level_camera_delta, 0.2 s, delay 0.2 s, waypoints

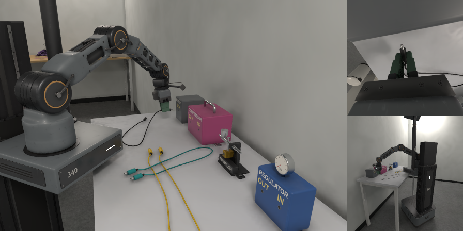R -42 402 1262, 13 99 3, 29 -1 -96, 11. Base. Camera 469, 0 33 94, 100 0 0

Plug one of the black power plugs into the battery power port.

R506501501501500500489 B500500500
